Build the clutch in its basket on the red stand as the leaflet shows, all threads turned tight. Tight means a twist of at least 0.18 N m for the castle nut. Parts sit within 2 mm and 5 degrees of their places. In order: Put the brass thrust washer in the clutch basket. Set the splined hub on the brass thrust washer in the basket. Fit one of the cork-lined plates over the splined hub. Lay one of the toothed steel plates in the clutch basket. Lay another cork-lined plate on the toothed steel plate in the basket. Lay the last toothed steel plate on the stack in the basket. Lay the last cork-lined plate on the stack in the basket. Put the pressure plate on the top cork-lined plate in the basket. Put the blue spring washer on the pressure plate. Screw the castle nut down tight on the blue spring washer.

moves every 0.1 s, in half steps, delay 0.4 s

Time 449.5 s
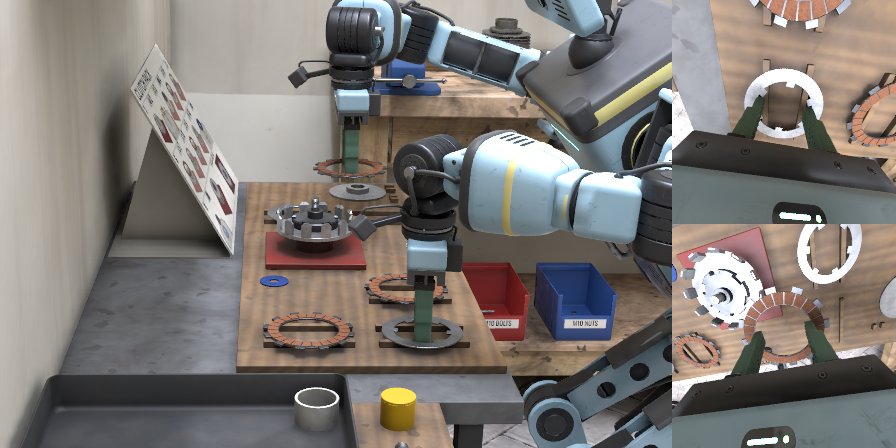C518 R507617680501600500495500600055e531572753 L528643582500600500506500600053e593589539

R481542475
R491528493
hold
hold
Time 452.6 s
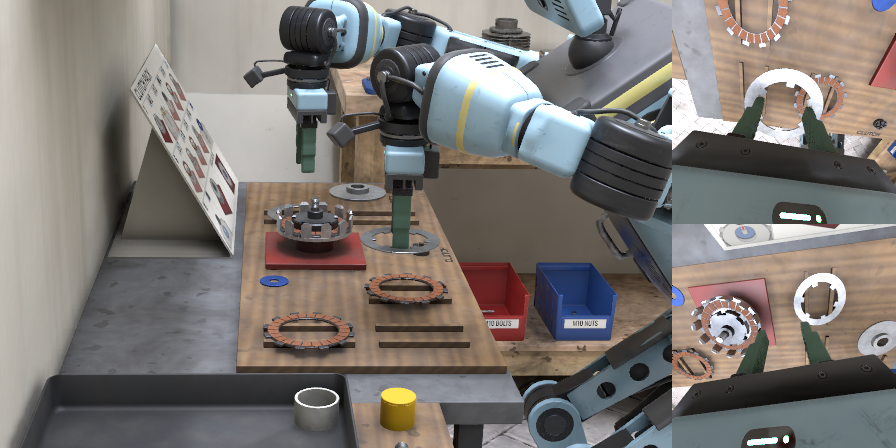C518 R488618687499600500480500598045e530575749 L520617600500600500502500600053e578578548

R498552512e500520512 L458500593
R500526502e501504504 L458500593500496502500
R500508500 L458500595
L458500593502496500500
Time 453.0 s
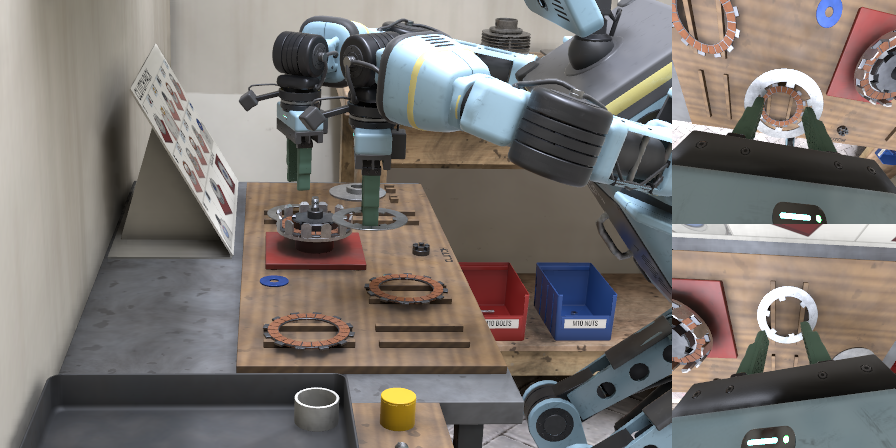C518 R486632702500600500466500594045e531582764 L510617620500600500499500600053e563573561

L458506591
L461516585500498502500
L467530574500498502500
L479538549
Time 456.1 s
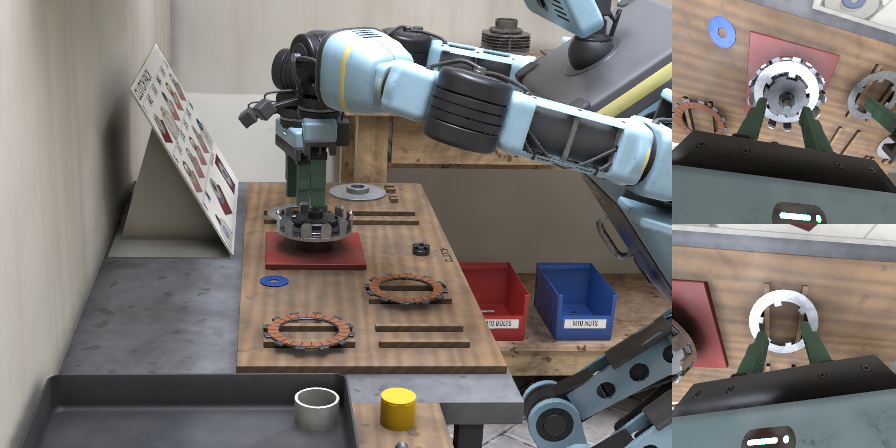C518 R486637703500600500465500594045e531585765 L494622658499600500494500600046e541574598

L564504421500504498500
L564510421500504498500
L560524422
L555540427500504500500
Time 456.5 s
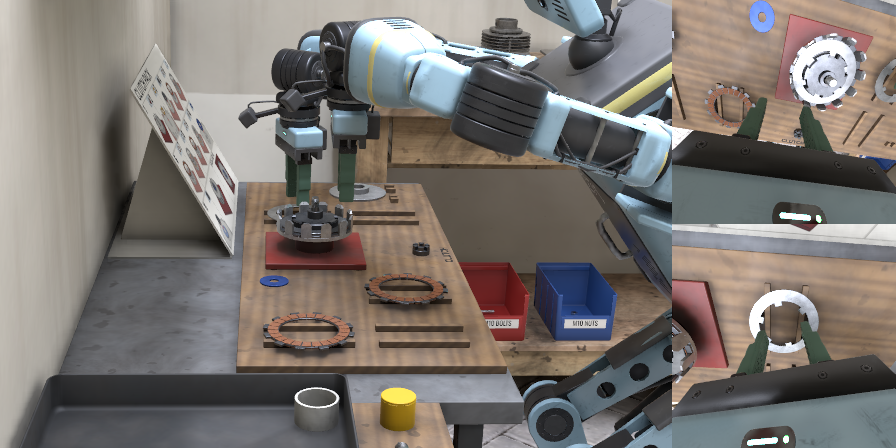C518 R486637702500600500465500594045e531585765 L505617643498600500497500600046e548570582

L545560442
L532572460498504498500e532534460
L517566478e517522478
L507548491
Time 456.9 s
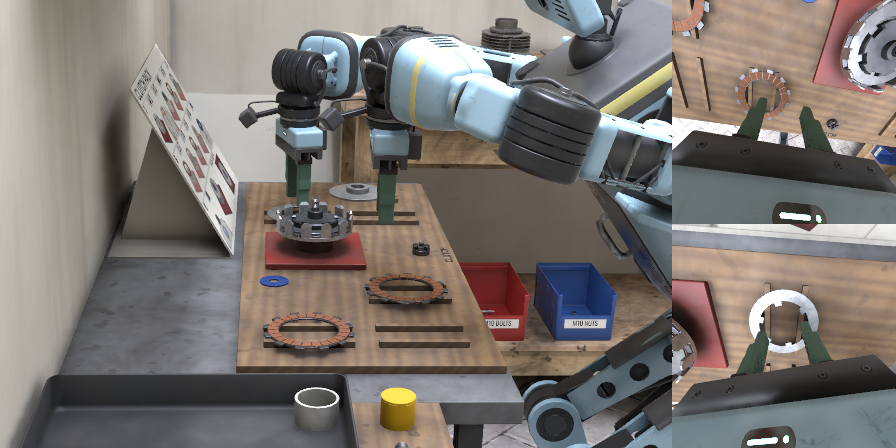C518 R486637703500600500465500594045e531585765 L519621626499600500499500600046e560573564

L502524498
L502508500
hold
hold
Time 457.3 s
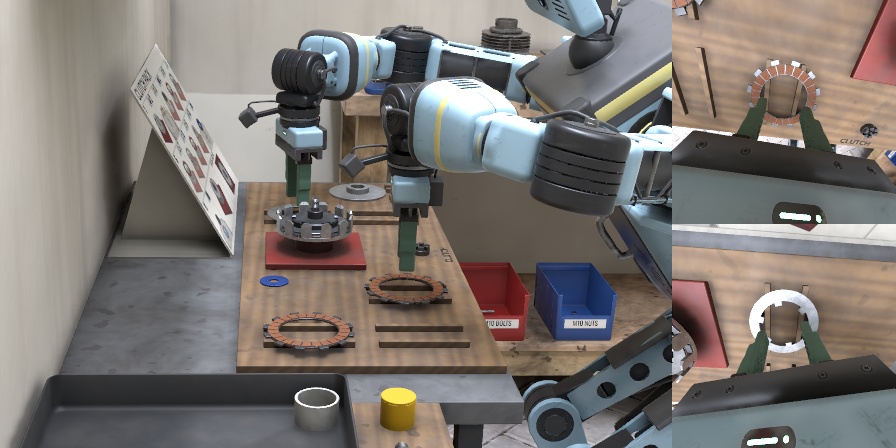C518 R486637703500600500465500594045e531585765 L525634619499600500502500600046e568580554

R502514500 L498514500
R502526500 L498528502
R502530500 L500532502
R500524500 L502528502
R500516500 L500516500
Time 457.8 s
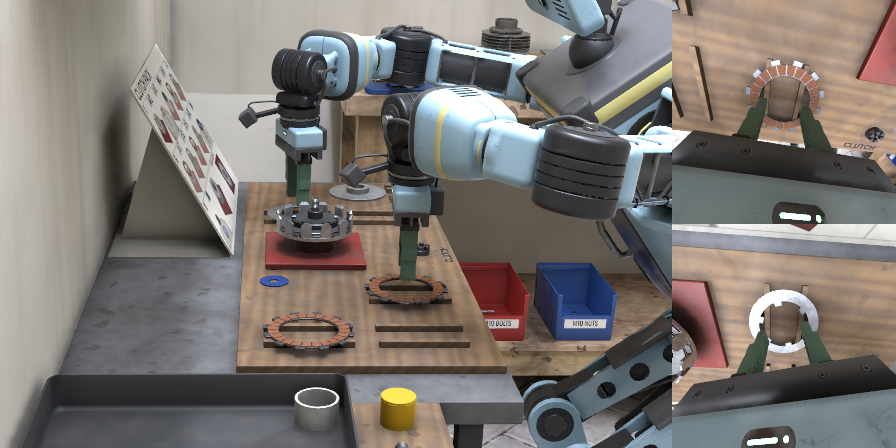C518 R486637703500600500465500594045e531585765 L525636619499600500501500600046e568581554

R500508500500500500513 L500506500500500500514
R500504500
hold
hold
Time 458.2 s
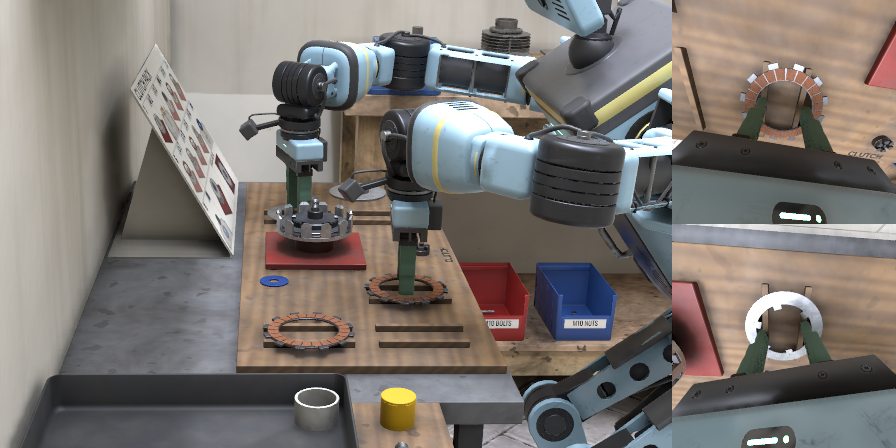C518 R486642703500600500465500594045e531588766 L525642619499600500502500600046e567584554

hold
hold
L500482500
L500460500
L495434503500496500500
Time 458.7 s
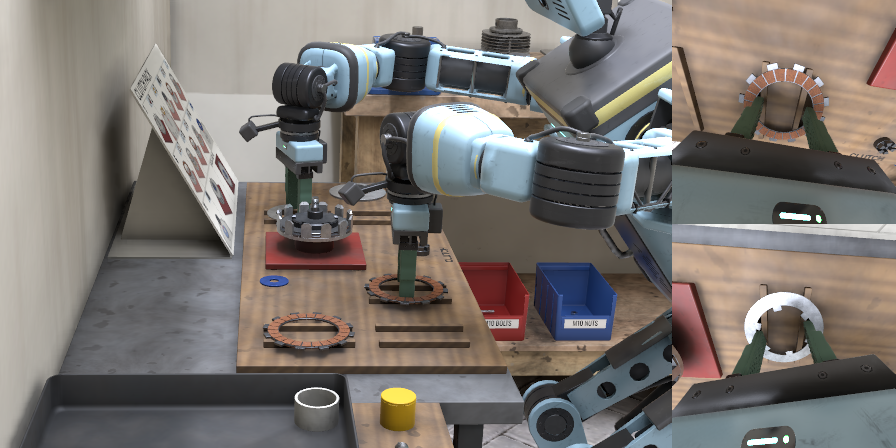C518 R486643703500600500465500594053e531588766 L525643619499600500502500600055e567584554

L488418512500494500500e494458515
L478414529500494500500
L465422545500492500500
L451444561500492500500
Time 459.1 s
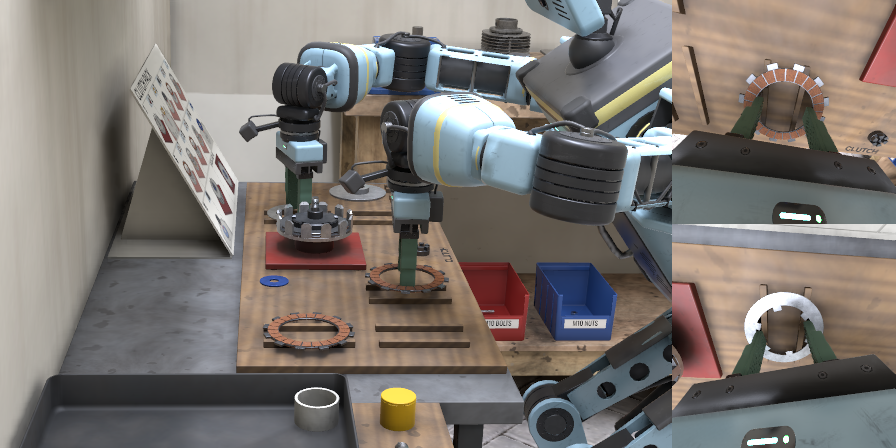C518 R486643703500600500465500594053e531588766 L525637619499600500501500600055e567583554

L441468572500494500500
L436486578500494500500e443478585
L436498579500494500500
L435502581500492500500
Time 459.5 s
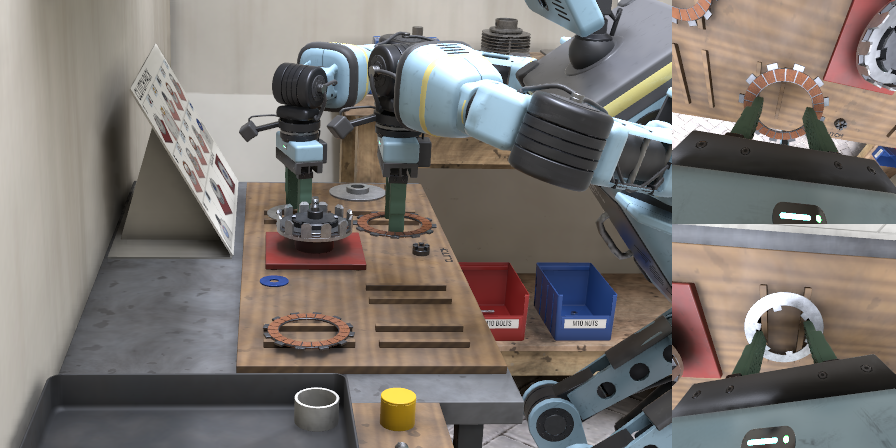C518 R486643703500600500465500594053e531588766 L519620627499600500496500600055e563574560

L436506579500492500500
L441518574502494502500
L448532565502494502500
L466540541e481518548
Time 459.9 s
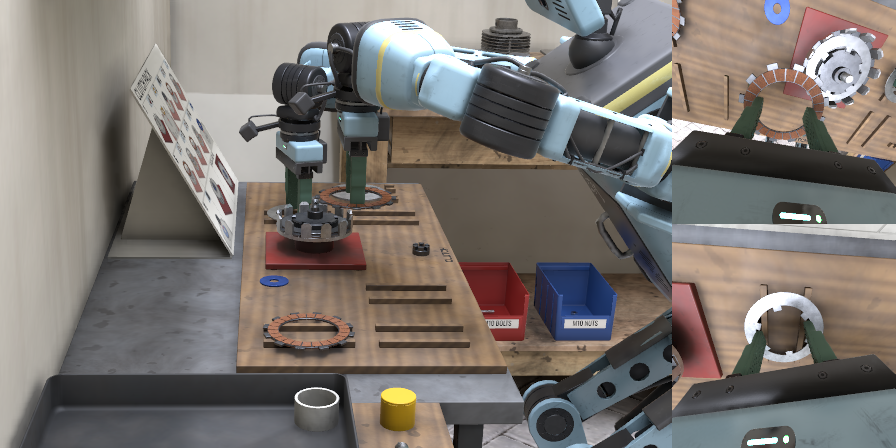C518 R486643703500600500465500594053e531588766 L505617643500600500491500600055e551569578

L483540518e491514519
L493526503
hold
hold
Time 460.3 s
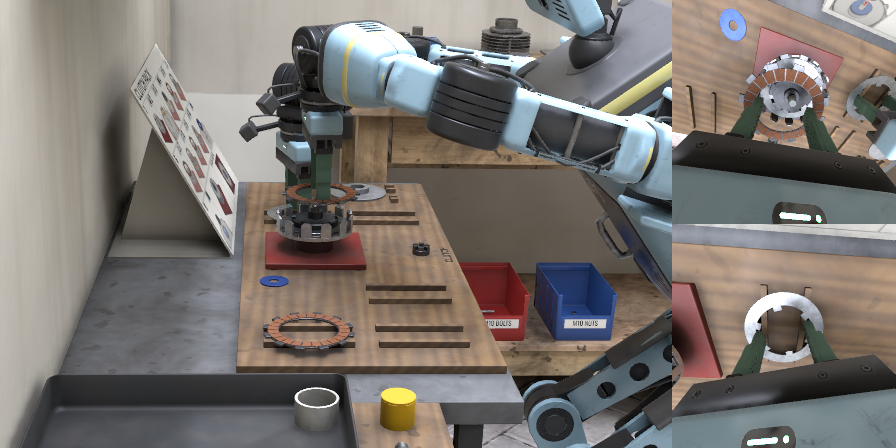C518 R486643703500600500465500594053e531588766 L494621659500600500486500599055e542572596

hold
L500508498
L500516500498502500500
L500520500
L500518500
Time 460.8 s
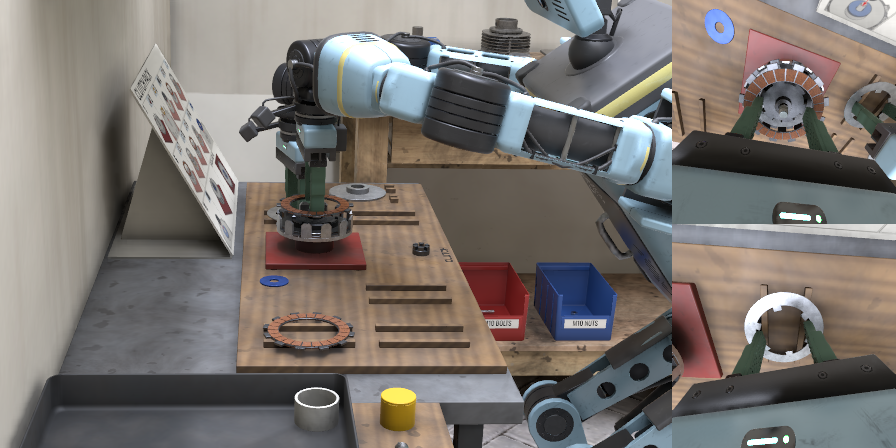C518 R486643703500600500465500594053e531588766 L492626660500600500486500599055e541574599

L500512500
hold
hold
L500500500500500500490
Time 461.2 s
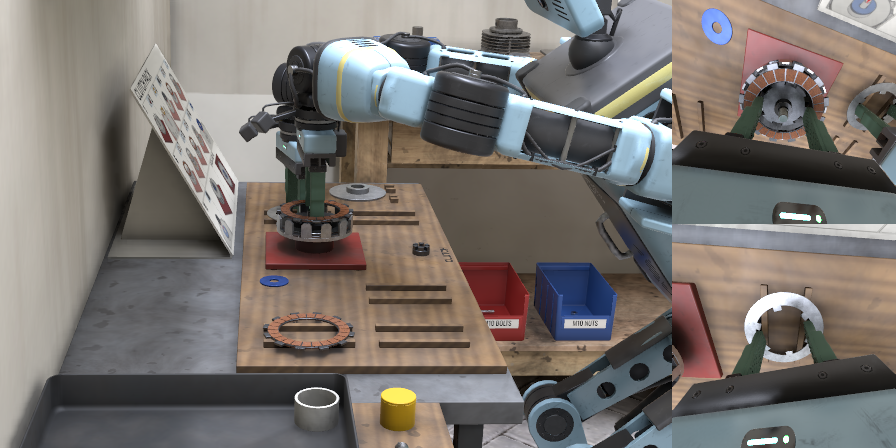C518 R486643703500600500465500594053e531588766 L492628660500600499487501599055e540575599

hold
hold
hold
hold
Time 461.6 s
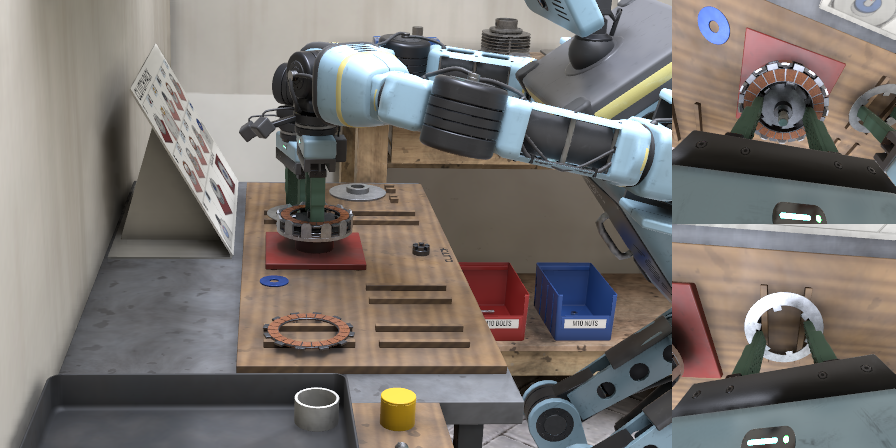C518 R486643703500600500465500594053e531588766 L492630660500600499487501599055e540576599

hold
R502482498 L498482498
R502460498500502500500 L499460496
R501428492498506500500 L501446482
R503410482500512500500 L502446462500502500500
R506408458500516500500 L498460429500504500500e521478451
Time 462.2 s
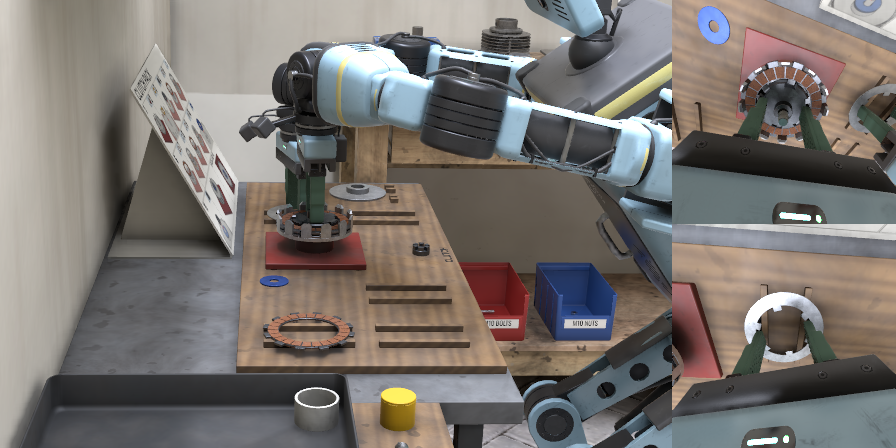C518 R486643703500600500465500594053e531588766 L493630660500600499487501599045e540576599

R510422435500516500500 L498480405500506500500e529488429
R513448413500516500500 L498492393500506500500e529502423
R515472401500516500500 L499498395500506500500e531506428
R517490397500516500500 L499500395500508500500
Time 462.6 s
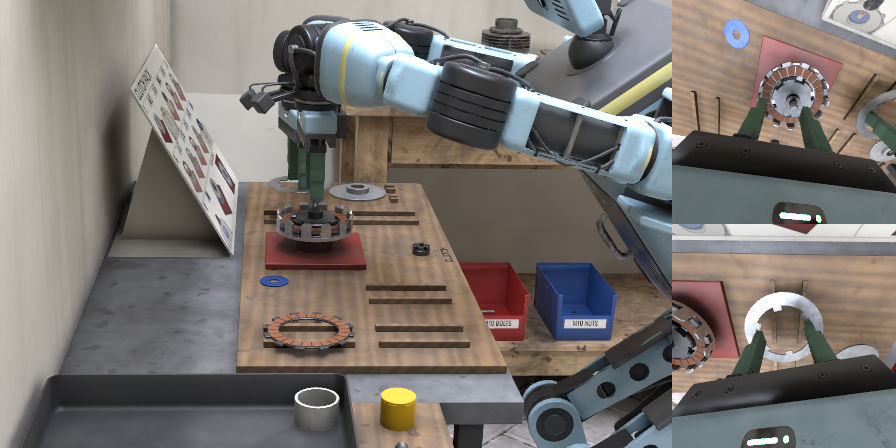C518 R486627700500600500471500596053e531582764 L492619654500600499488501599045e542572597

R517500395500516500500 L498498393500508500500
R515516399500514500500 L498500393500506500500
R513530411500514500500e508508418 L498502393500506500500e536506447
R508540443 L497506394500506500500
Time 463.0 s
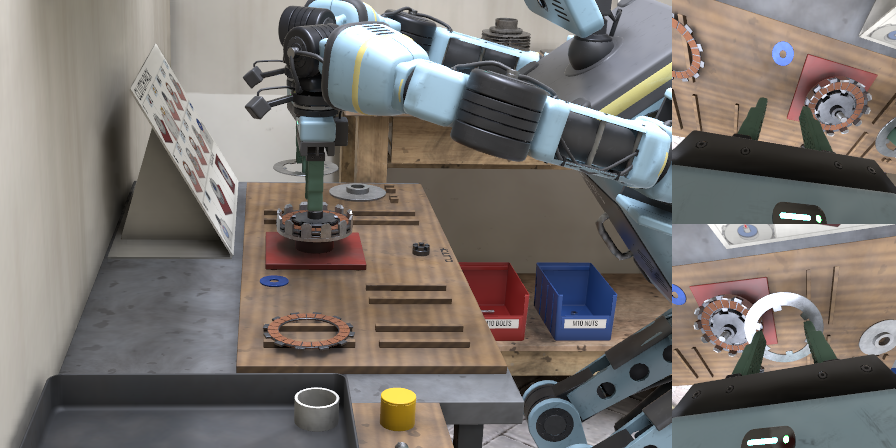C518 R490617681500600500483500599053e530575748 L492617631499600499492500600045e548571581

R504538474 L497510396500506500500
R501524494 L498522401498506500500
R500508498 L498536403498506500500
L500558417500506500500e523526469
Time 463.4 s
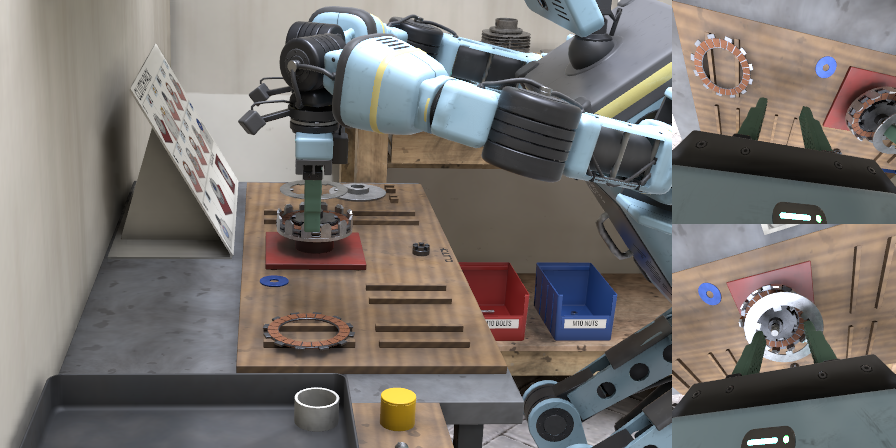C518 R493621661501600500494500600053e531576728 L492617607499600500498500600045e556574568

R500500500 L499572441500506500500e520524477
L499566467e508528485
L500550486e503522492
L501526496
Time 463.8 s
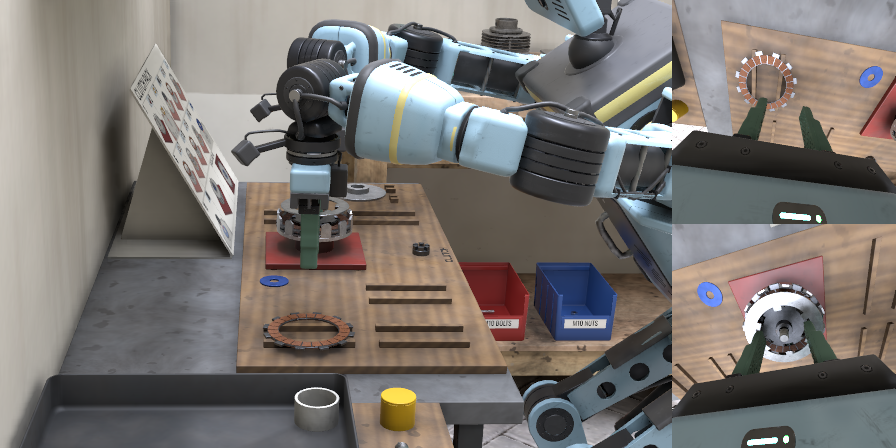C518 R494626659501600500494500600053e531578726 L492622588500600499502501600045e563578559

L500508500
hold
hold
hold
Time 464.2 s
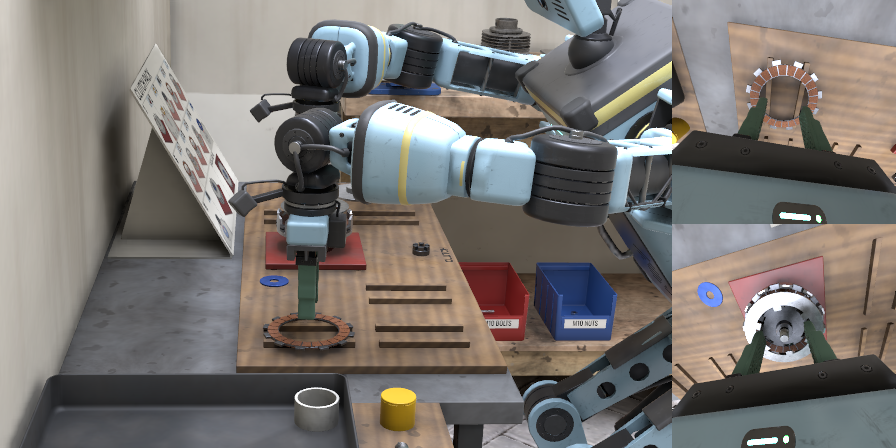C518 R493626659500600500494500600053e531578726 L492636579500600499505501600045e566584555

R500506500500502500500 L502514500
R500514500 L502528500
R500520500 L502532500
R500518500502500502500 L500526502
R500512500 L500516500
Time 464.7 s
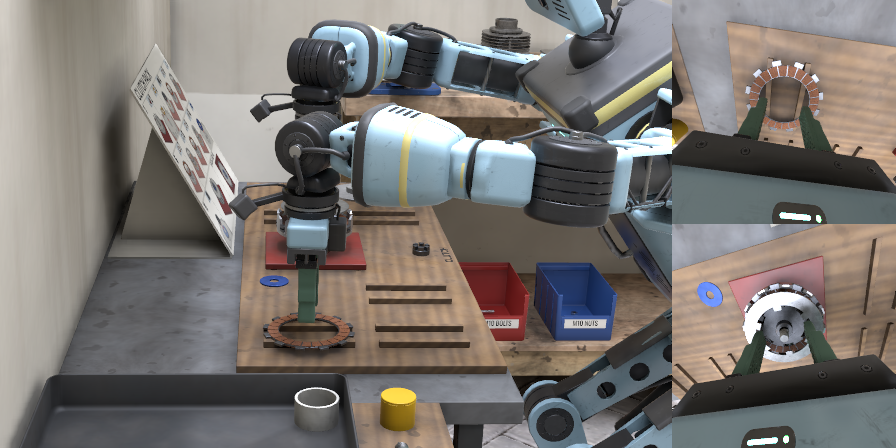C518 R494626659500600500494500600053e531578726 L492636580499600499504501600045e566584555

R500504500500500500490 L500506500500500502515
hold
hold
hold
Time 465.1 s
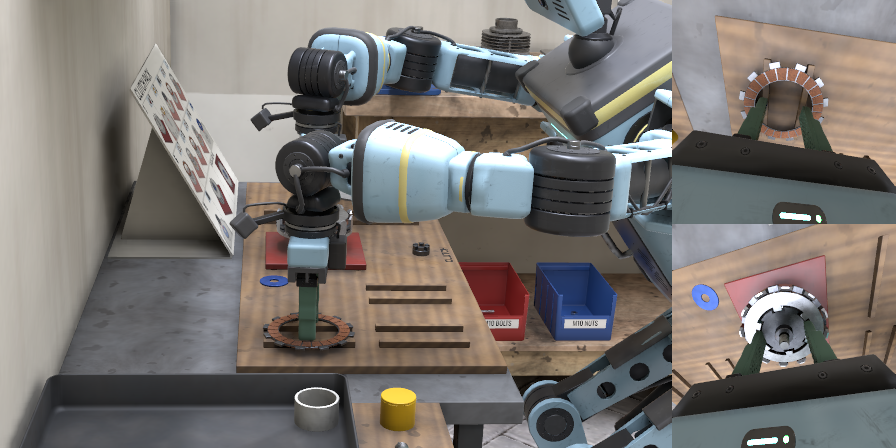C518 R493630659500600500495500600053e531580726 L492643580500600499504501600045e566587555

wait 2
R500478500 L500480500
R501456504500500500509 L500458502502500498500
R507444523 L499428508502498498500
R511448548 L499410518500494500500e492460515
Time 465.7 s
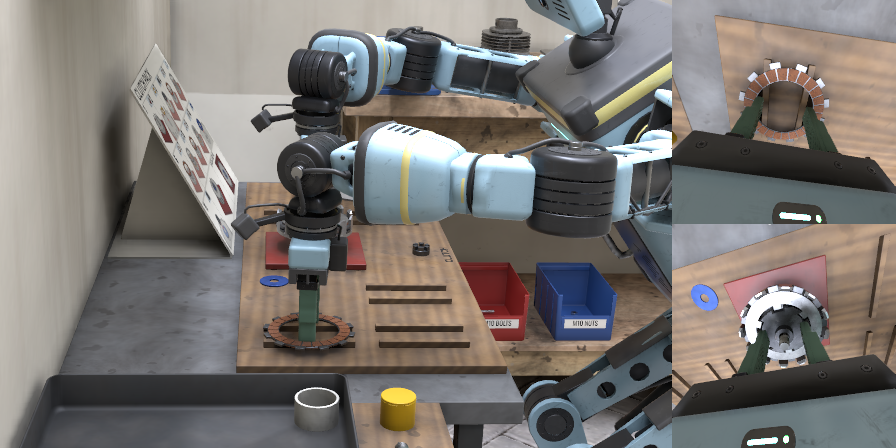C518 R493630659500600500495500600043e531580726 L492643580499600499504501600055e566587554

R517464577 L500410542498492500500e491452521
R524482599 L503422565498492500500
R524494609 L502450585500492500500
R524500611 L502474599500492500500
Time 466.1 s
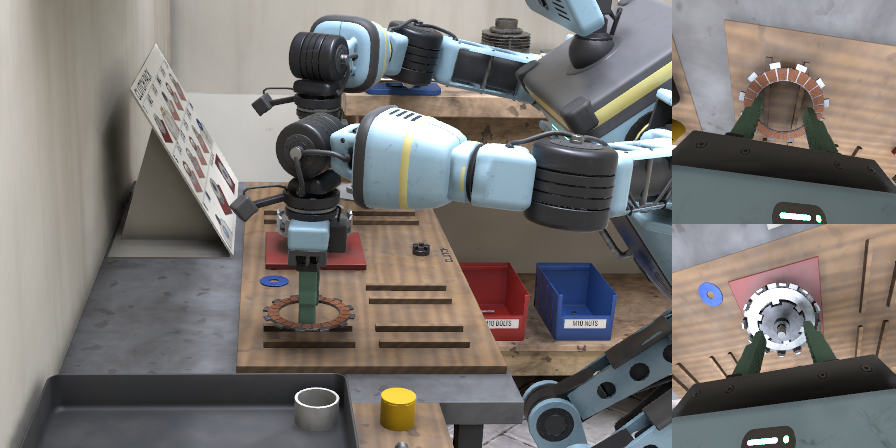C518 R494622661500600500495500600052e531576728 L492634580500600500504500600055e566584555

R524500609e520502612 L501490605500494498500
R526502611e527500607 L500496607500494498500e464486549
R526500611e534504602 L502500609500492500500e466482552
R526500609e537508594 L502498607500492502500
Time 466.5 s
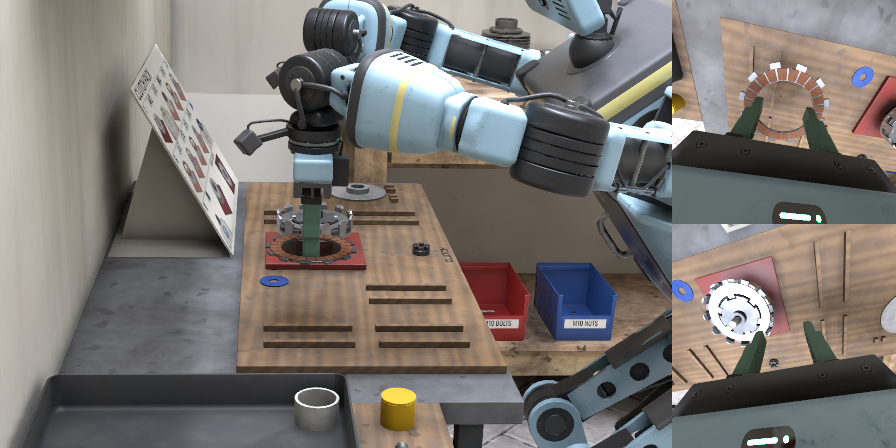C518 R498617681499600500495500600052e531574750 L492618593499600500498500600055e562576561

R526504609500498498500e546512598 L502502607500492500500
R524510609e549516590 L500500607500492500500
R523520606e553520583 L500500607502494500500
R523534602 L500502607502494500500
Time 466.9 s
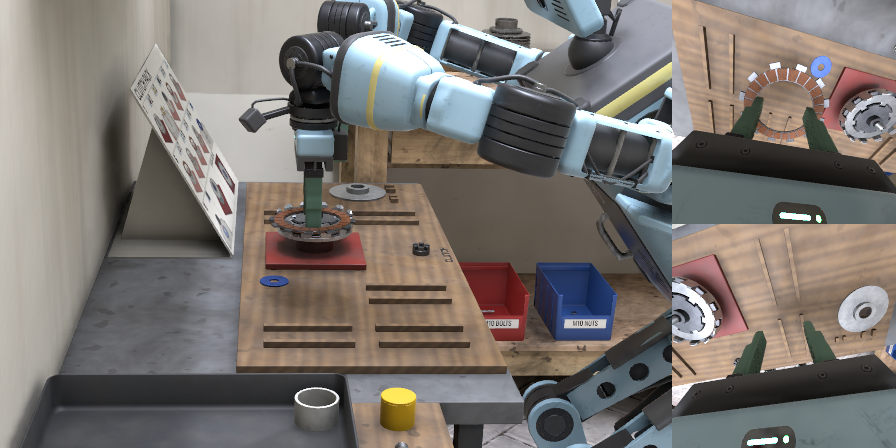C518 R503617704499600500495500600052e536574774 L492617617500600499492501600055e554573571

R520556586 L502516599500492500500
R515572565 L501528589500492500500
R509568538 L499540559
R504554517 L500540528
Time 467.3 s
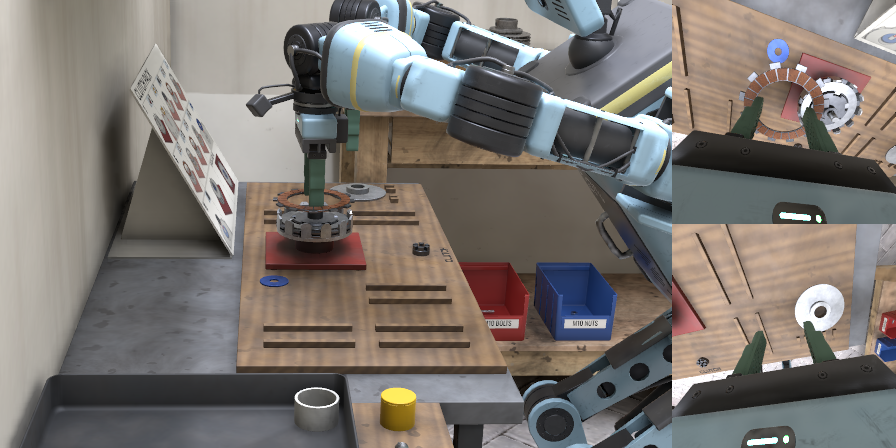C518 R508619728500600500494500600052e547578794 L492617640499600500487500599055e546570585

R502528502 L501526506e498506502
R500508500
R500500500
hold
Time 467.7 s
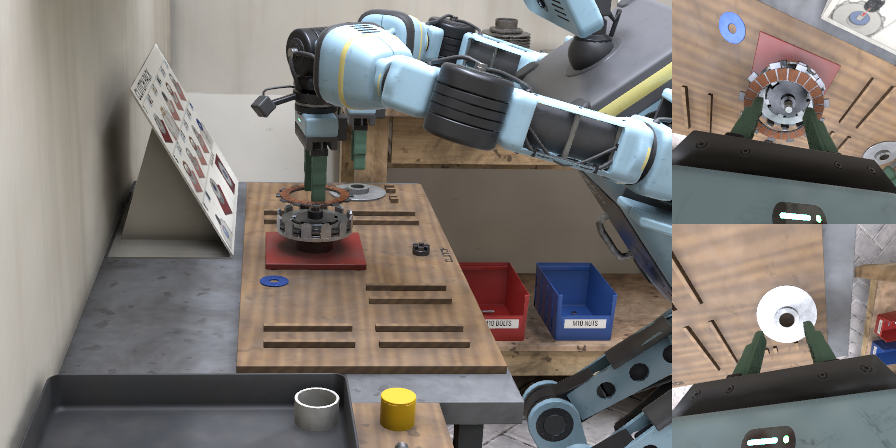C518 R511633743500600500494500600052e556586806 L492622659500600499482500598055e541573599

hold
R500516500 L500508500
R500532500 L500514500
R500536502 L500520500
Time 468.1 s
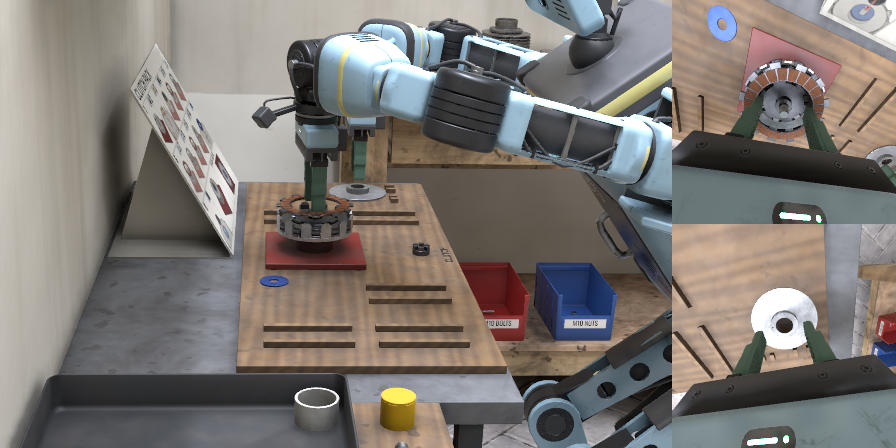C518 R512636743500600500494500600052e556587807 L493626660500600500482500598055e541574599

R500530500 L500518500500500502500
R500518500 L500512498
hold
L500500500
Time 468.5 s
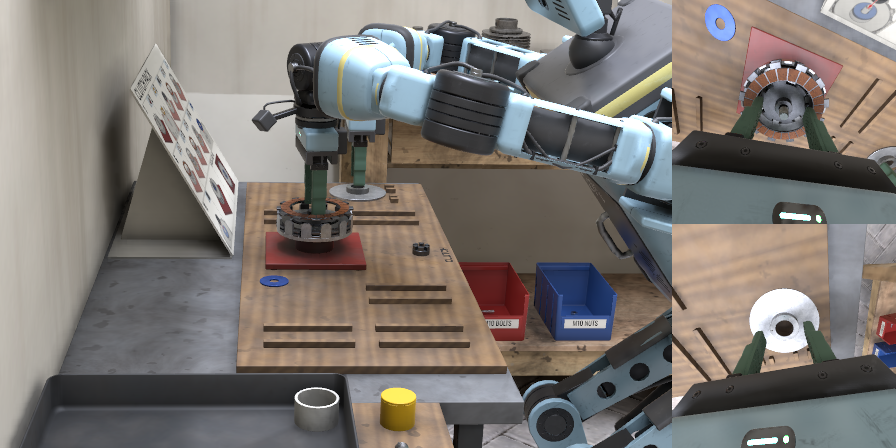C518 R512640743500600500494500600052e556589807 L492627660500600500482500598055e540575599

R500500500498500500476 L500498500500500500490
hold
R500498500500500500500 L500500500
hold
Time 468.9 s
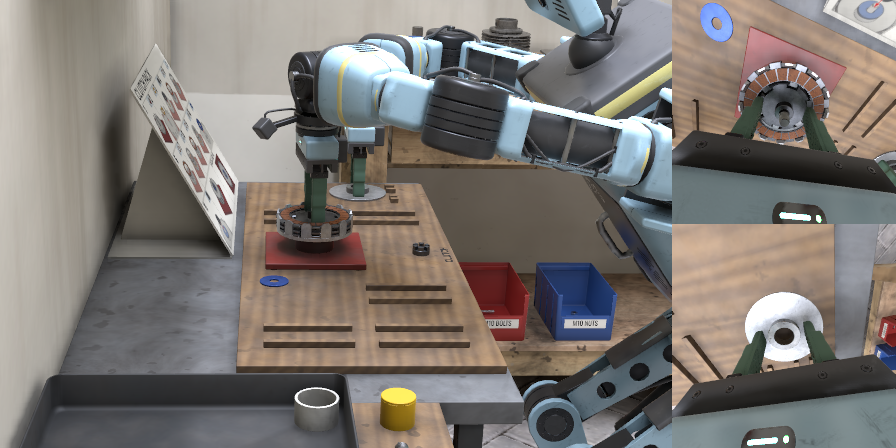C518 R512644743500600500494500600052e556590807 L492630660499600500482500598055e540576598

hold
hold
R500478500 L500480500
R500454498e500474498 L500460498500500500507
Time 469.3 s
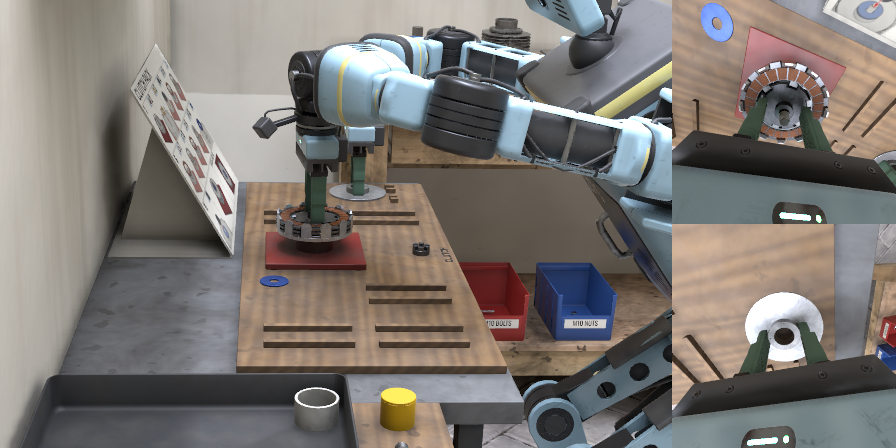C518 R512644743500600499494501600041e556591807 L492630660499600500482500598045e540576598

R499424494 L496446485
R496404485 L489446464500502500500
R491402462 L477460434500506500500e515482468
R485418437 L470480413500508500500e514494458
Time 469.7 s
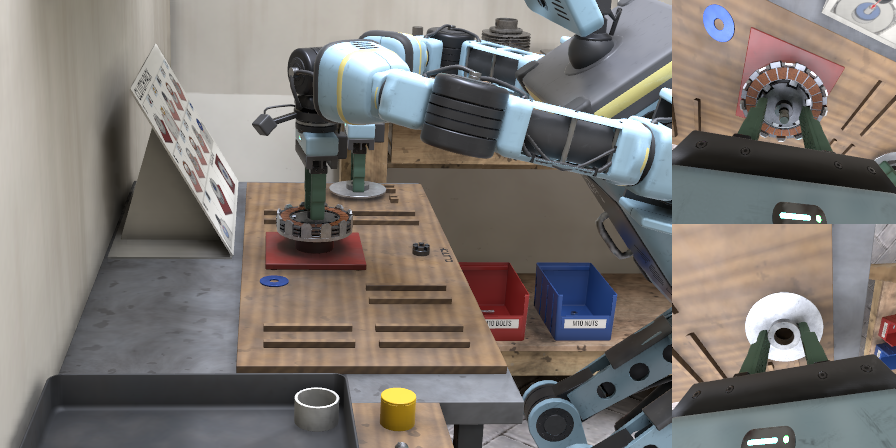C518 R511641743500600499494501600041e556590807 L492627660499600500482500598045e540576598

R478444414 L468492402500510500500e513506453
R476470399 L468498400500510500500e515508454
R475490393 L468502402500510500500e514508460
R474496389500500500500 L469500407498508500500e511508469
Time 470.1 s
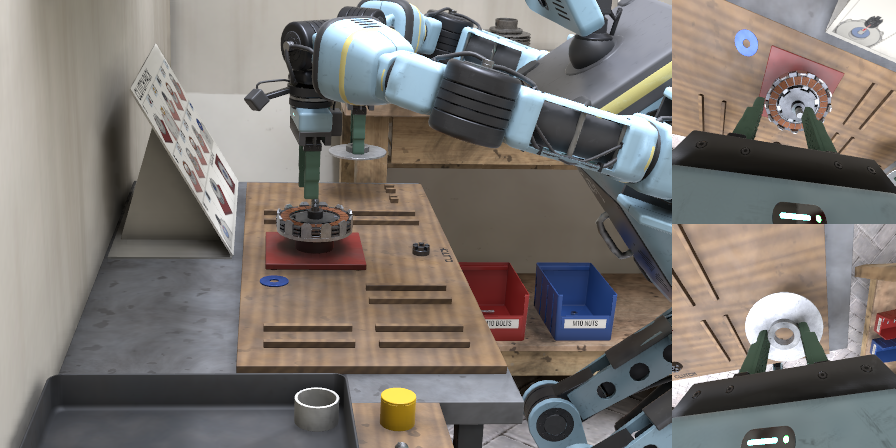C518 R510622738500600499494501600041e553582803 L489617649498600500485500599052e543571595

R476500391 L476500428498506500500e507504481
R476500391 L483500451500502500500
R475500393 L491500476
R476500391
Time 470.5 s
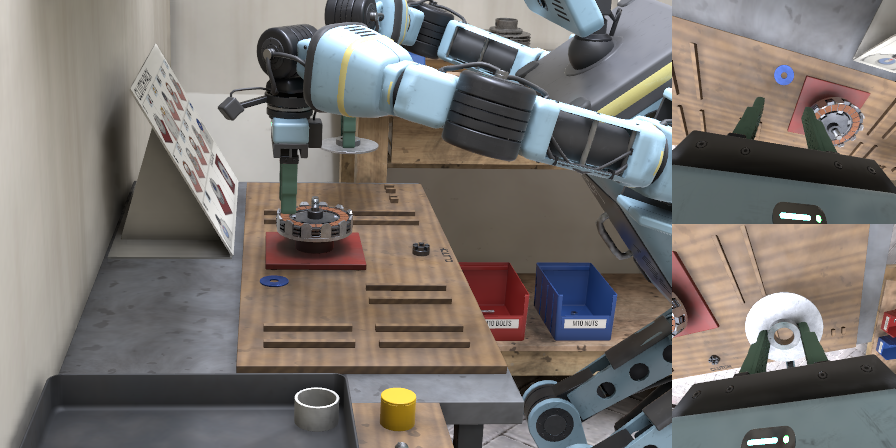C518 R505616716501600500494500600041e541575786 L482617628499600500492500600052e546572585

R476500391e484490390
R476500391
R475500393
R476504399
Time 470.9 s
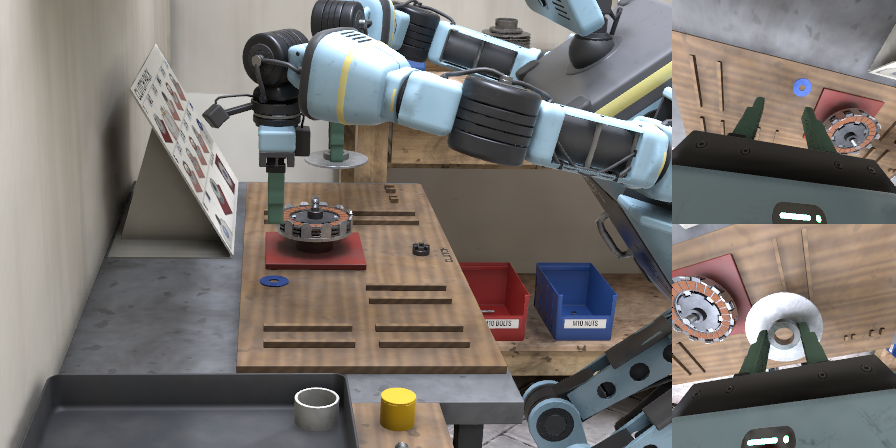C518 R500616692501600500494500600041e533574764 L480617619499600500494500600052e547573582

R481512422 L500500500
R487516452
R491512478
hold
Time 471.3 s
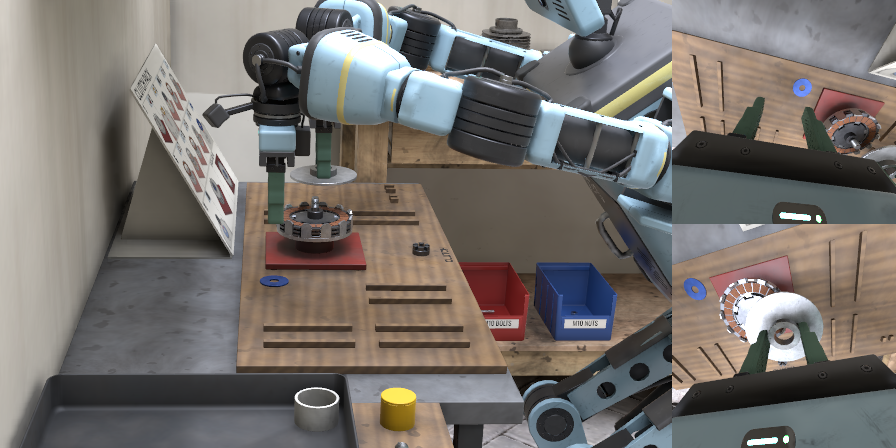C518 R496616668501600500494500600041e531573739 L480617619499600499494500600052e547573582

hold
hold
R500508500
R500518500
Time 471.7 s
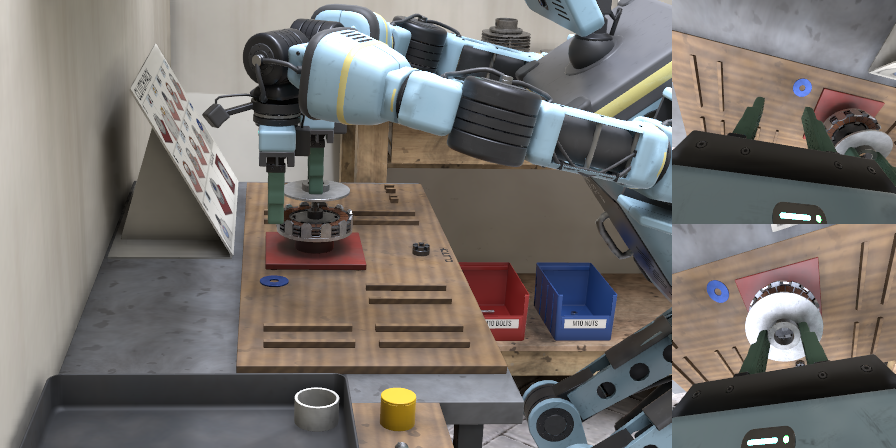C518 R493619659501600500494500600041e533575724 L480617619499600499494500600052e547573582

R500522502
R500522502
R500522500
R500522500
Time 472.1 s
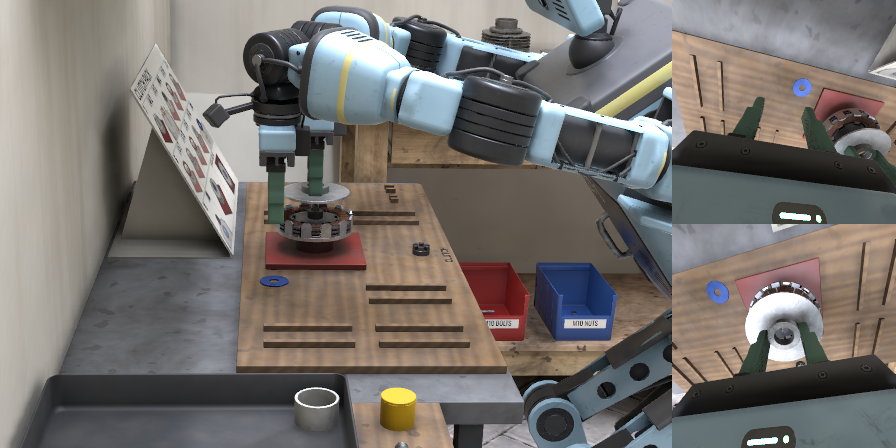C518 R493620659500600500494500600041e532575725 L480617619499600499494500600052e547573582

R500522500
R500520500
R500512500
R500504500500500500512
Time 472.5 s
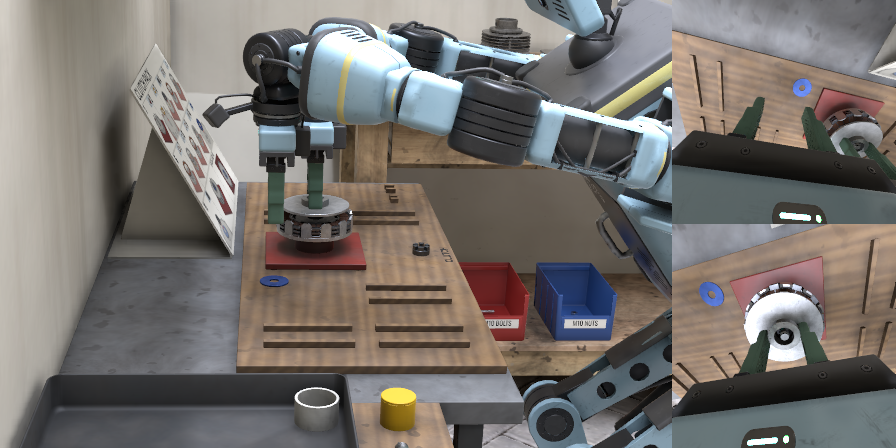C518 R493625659501600500494500600041e532578725 L480617619499600499494500600052e547573582

hold
hold
hold
hold
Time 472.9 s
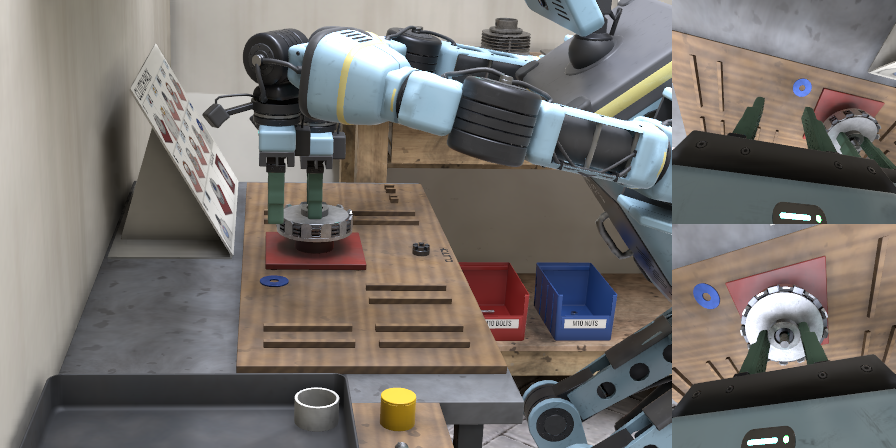C518 R493629659501600500494500600041e531580726 L480617619499600499494500600052e547573582

hold
R500484500 L498492512
R502466502500500500483 L496488526
R515452510 L497496536
R529450524500502500500 L496514538
R551464540500506500500 L495544532
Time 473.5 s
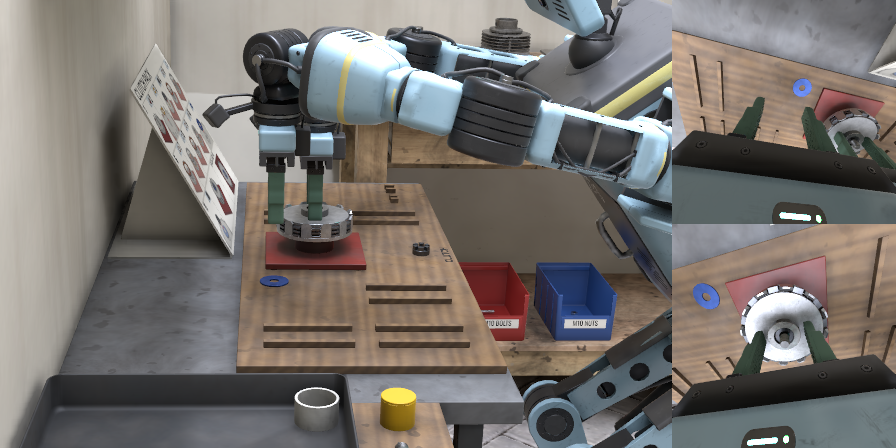C518 R493629659501600500494500600053e531580726 L480617619499600499494500600052e547573582

R567480554500510500500 L497570522
R574492561500510500500e501480591 L500584512e496532497
R578498562500510500500 L499580504
R578500560500510498500 L500562500
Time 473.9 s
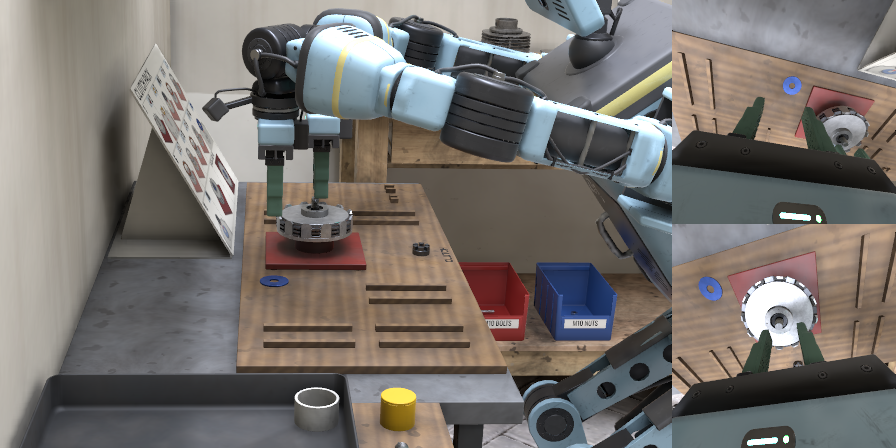C518 R497620661500600500494500600036e531575730 L479617625499600499494500600052e545573586

R578500560500510498500 L500546500
R574500559500508498500 L500522500
R570500557500508498500
R556500545
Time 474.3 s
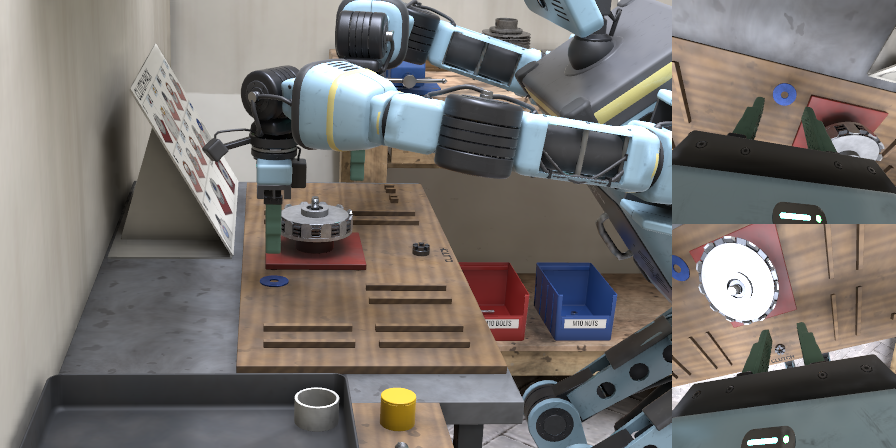C518 R512617674499600499501501600036e531571749 L478633629499600499494501600052e543580586

R538502530
R518502513e508490515
R506500503e504492503
hold
